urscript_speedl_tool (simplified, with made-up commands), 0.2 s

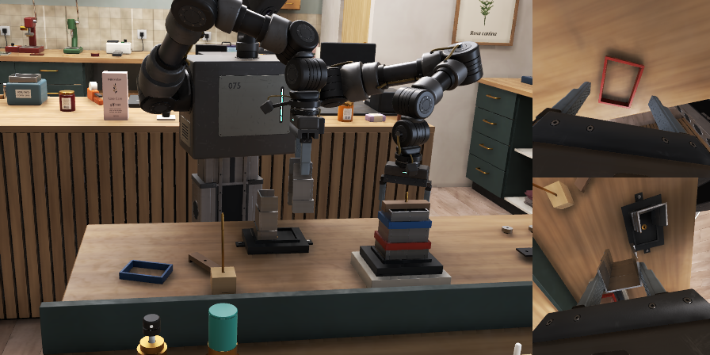R 95 370 1329, 1 100 -6, -12 6 99, 58. L 387 533 1527, 0 100 0, -94 0 33, 102. Base. Camera 596, 1 29 96, 100 -4 0

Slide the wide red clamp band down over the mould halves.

right: speedl(in_tool([0.002, 0.051, 0.185, 0.00, 0.01, -0.14]), a=5)
right: rq_move(144)
left: speedl(in_tool([0.000, 0.000, 0.000, 0.00, 0.00, 0.00]), a=5)
left: rq_move(18)
set_base([0.000, 0.000, 0.00])
